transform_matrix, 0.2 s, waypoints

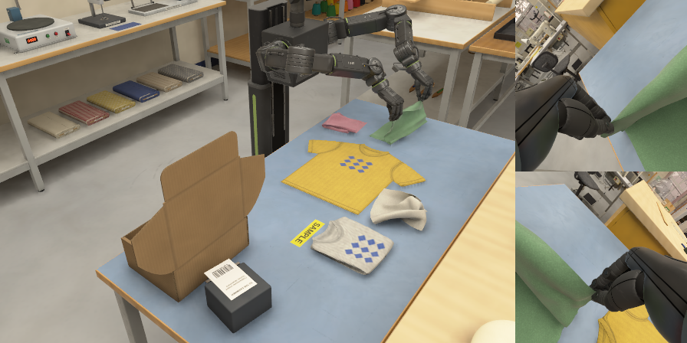R 577 -98 107, 7 0 -100, 100 4 7, 0, tips 11 37 103, 21 39 104, 3 43 106, -11 38 102, -23 40 92. L 588 128 103, 6 0 -100, -99 8 -6, 0, tips 12 -32 106, 14 -43 105, 4 -42 106, -11 -38 102, -23 -40 91. Base. Camera 1201 -1581 882, -56 63 -55, 76 65 -4
right matrix: -0.036 0.997 0.068 0.577 0.999 0.036 0.003 -0.098 0.000 0.068 -0.998 0.107; gripper: 0.000; thumb: 0.011 0.037 0.103; index: 0.021 0.039 0.104; middle: 0.003 0.043 0.106; ring: -0.011 0.038 0.102; little: -0.023 0.040 0.092
left matrix: -0.085 -0.994 0.064 0.588 -0.996 0.085 -0.001 0.128 -0.005 -0.064 -0.998 0.103; gripper: 0.000; thumb: 0.012 -0.032 0.106; index: 0.014 -0.043 0.105; middle: 0.004 -0.042 0.106; ring: -0.011 -0.038 0.102; little: -0.023 -0.040 0.091
base: 0.000 0.000 0.000

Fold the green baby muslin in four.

right matrix: -0.036 0.996 0.084 0.596 0.999 0.036 0.006 -0.100 0.003 0.084 -0.996 0.116; thumb: 0.015 0.053 0.096; index: 0.017 0.031 0.101; middle: 0.004 0.036 0.103; little: -0.023 0.041 0.092
left matrix: -0.081 -0.994 0.080 0.607 -0.997 0.081 -0.007 0.128 0.000 -0.080 -0.997 0.108; thumb: 0.015 -0.056 0.096; index: 0.016 -0.031 0.101; middle: 0.003 -0.036 0.103
